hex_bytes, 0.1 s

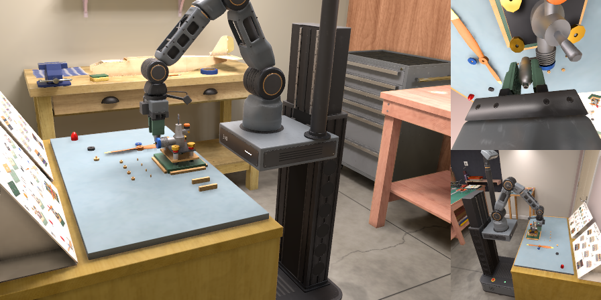R -210 423 1327, 0 100 0, 44 0 -90, 22. Base. Camera 550, 1 34 94, 100 -2 0

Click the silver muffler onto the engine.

8008008008008008009B0800800800
